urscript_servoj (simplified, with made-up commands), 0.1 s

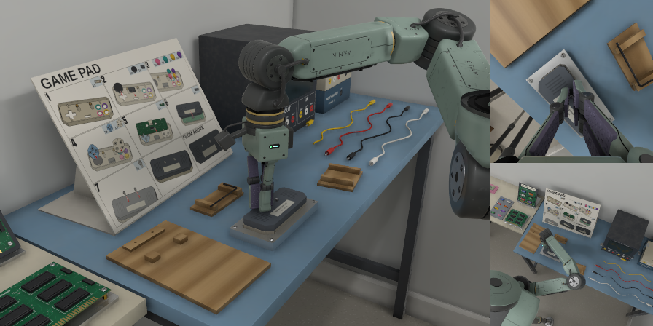R joints 65 109 -80 128 -69 86 9, 588 20 53, 0 0 -100, 82 -57 0, 5. Torso joints 570. Base. Camera 152 703 487, 52 -75 -41, -82 -57 0
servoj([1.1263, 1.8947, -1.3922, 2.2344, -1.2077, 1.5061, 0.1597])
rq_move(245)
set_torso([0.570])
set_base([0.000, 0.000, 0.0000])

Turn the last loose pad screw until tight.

servoj([1.1338, 1.8964, -1.3975, 2.2315, -1.2100, 1.5022, 0.6744])
rq_move(255)
set_base([0.000, 0.000, 0.0003])
